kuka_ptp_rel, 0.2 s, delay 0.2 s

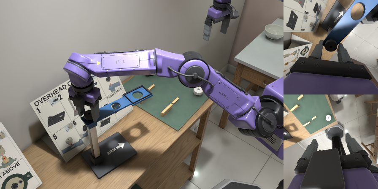R joints 151 -11 38 62 25 -107 73, 488 37 385, 0 0 -100, 0 -100 0, 94. L joints 139 28 -54 49 51 -104 97, 429 684 309, 0 0 -100, -84 -54 0, 48. Torso joints 763. Camera -206 884 1024, 60 -40 -70, -55 -83 0

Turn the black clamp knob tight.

R: PTP_REL {A1 -0.09, A2 -0.02, A3 -0.03, A4 -0.10, A5 0.00, A6 -0.04, A7 -0.01}
L: PTP_REL {A1 -0.35, A2 0.12, A3 -0.09, A4 -0.49, A5 0.51, A6 -0.35, A7 6.93}
